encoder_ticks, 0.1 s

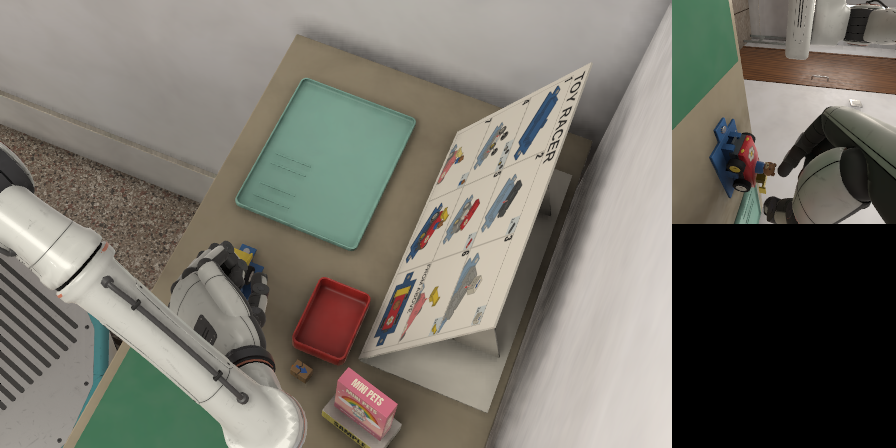R joints 82 65 57 -69 -158 43, 320 -504 86, 81 27 -52, -23 96 15, 16, tips 22 40 177, 22 94 178, 9 62 105, -14 57 94, -30 55 85. Torso joints 460. Camera -96 -945 1328, 40 28 -88, 64 -77 5
2985,2787,2693,1267,255,2538,16,22,40,177,22,94,178,9,62,105,-14,57,94,-30,55,85,460

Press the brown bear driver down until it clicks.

2988,2793,2688,1275,252,2543,16,21,40,177,21,93,178,9,61,105,-15,57,94,-30,55,85,460
